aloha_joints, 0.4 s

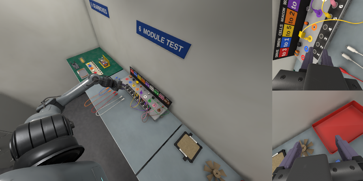R joints -6 -3 20 133 16 -78 -14, 453 -431 224, 68 -30 -67, -41 -91 0, 94. L joints -26 51 29 106 -53 -21 -12, 446 521 133, 65 -7 -76, -75 -20 -63, 25. Torso joints 476. Base. Head 50 55. Camera 206 56 799, 37 45 -82, 77 -64 0
[-0.456, 0.889, 0.499, 1.850, -0.926, -0.372, -0.208, 0.26, -0.109, -0.053, 0.351, 2.322, 0.275, -1.360, -0.237, 1.00, 0.476, 0.000, 0.000, 0.000, 0.881, 0.956]

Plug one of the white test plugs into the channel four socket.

[-0.763, 0.795, 0.581, 2.013, -0.621, -0.326, -0.978, 0.26, -0.110, -0.049, 0.348, 2.322, 0.277, -1.359, -0.234, 1.00, 0.476, 0.000, 0.000, 0.000, 0.880, 0.956]
